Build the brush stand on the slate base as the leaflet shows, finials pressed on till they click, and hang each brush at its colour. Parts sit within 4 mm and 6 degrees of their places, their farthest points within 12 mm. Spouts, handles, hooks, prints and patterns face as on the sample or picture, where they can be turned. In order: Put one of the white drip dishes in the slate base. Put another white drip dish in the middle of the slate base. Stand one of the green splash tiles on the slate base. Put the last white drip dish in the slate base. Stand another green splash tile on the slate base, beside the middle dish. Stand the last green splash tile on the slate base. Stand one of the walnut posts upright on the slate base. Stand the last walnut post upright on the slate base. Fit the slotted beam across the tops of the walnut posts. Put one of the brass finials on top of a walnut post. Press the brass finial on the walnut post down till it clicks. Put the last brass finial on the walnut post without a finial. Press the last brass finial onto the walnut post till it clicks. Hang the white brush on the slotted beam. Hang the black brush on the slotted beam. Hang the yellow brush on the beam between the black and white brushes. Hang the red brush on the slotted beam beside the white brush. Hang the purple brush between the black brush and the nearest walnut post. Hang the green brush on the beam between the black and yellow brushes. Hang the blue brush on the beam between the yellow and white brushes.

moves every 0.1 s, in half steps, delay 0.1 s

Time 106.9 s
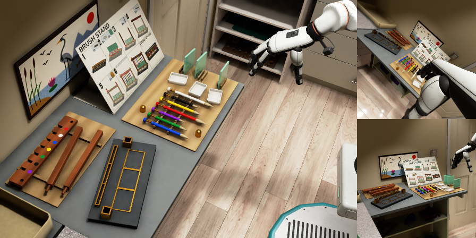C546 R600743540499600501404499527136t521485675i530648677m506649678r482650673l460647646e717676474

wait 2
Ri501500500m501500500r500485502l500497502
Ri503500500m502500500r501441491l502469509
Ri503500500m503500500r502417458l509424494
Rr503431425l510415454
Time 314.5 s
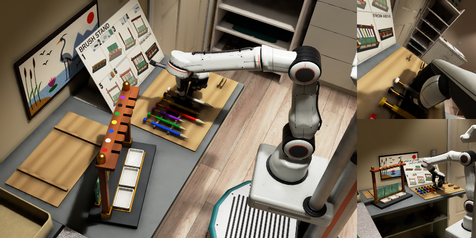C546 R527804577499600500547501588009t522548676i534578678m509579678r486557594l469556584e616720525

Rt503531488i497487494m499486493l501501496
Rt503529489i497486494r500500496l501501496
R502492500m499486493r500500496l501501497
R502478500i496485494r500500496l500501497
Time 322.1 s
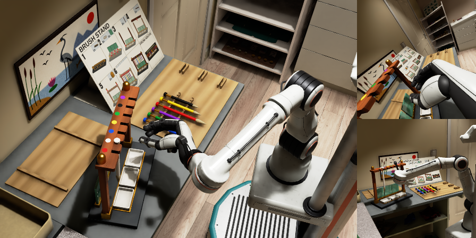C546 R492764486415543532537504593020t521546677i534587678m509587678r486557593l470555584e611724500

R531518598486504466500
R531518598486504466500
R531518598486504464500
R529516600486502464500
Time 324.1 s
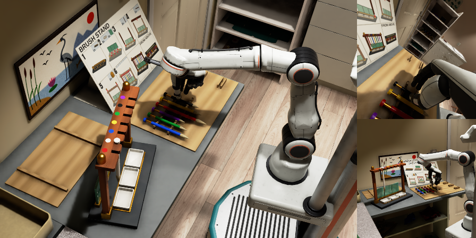C546 R522795569498600499546501589020t521546677i534587678m509587678r486557594l469555585e614720524

hold
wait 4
R502500499
hold
hold
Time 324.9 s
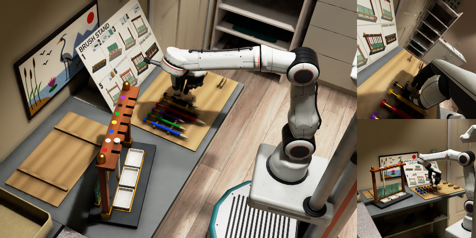C546 R522795569498600500546501589020t521546677i534587678m509587678r486557594l469555585e614720524

hold
R506508499t500502500i500498500m500498500
R513520499500500498500
R511530499
R504532499
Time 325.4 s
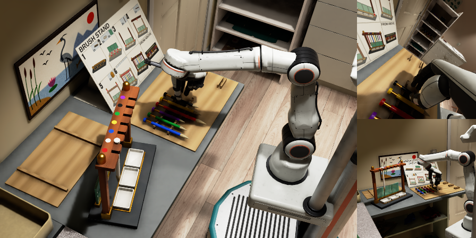C546 R523797569499600500546500589017t521547677i534585678m509586678r486557594l469555585e615720524

R502530500
R502522500
hold
R502504499t500497500
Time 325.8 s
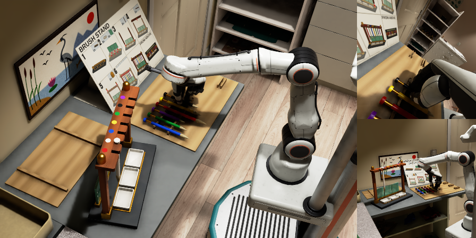C546 R523804569499600500546500589013t521550676i534585678m509585678r486557594l469555585e614720524

Rt500496500
hold
Rt500495501
Rt500494501
hold
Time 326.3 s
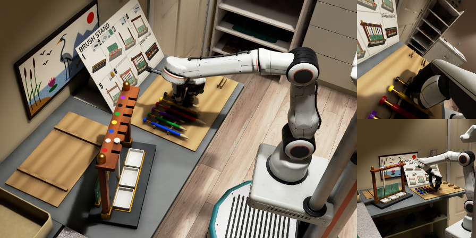C546 R524804569499600500546500589013t522550676i534585678m509585678r486557594l469555585e614720524

Rt499494502
hold
hold
hold
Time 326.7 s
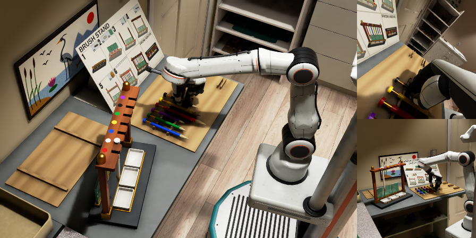C546 R524804569499600500546500589017t521547677i534585678m509585678r486557594l469555585e614720524

hold
hold
hold
Rt500498500
Rt500499500
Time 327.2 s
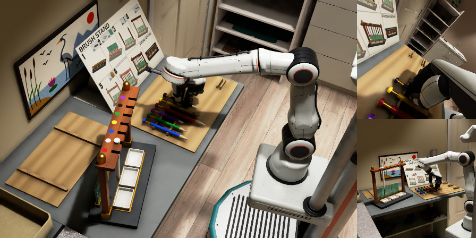C546 R524804569499600500546500589018t521546677i534585678m509585678r486557594l469555585e614720524

Rt500503500i500497500m500497500
Rt500506500i500494500m500495500
Rt500507500m500495500
Rt500501499i500494500m500495500
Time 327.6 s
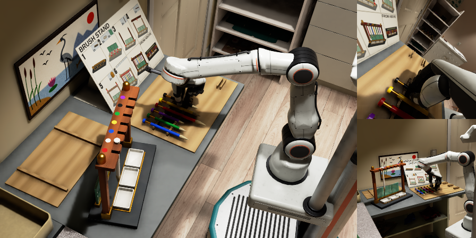C546 R523804569499600500546500589012t521548678i534581678m509582678r486557594l469555585e614720524

Ri500494500m500495500
Rt500505499i500498500m500499500
Rt501517496i499496498m500496498r500500498l501501498
Rt503528491i498491495m499492495r500500496l501501496
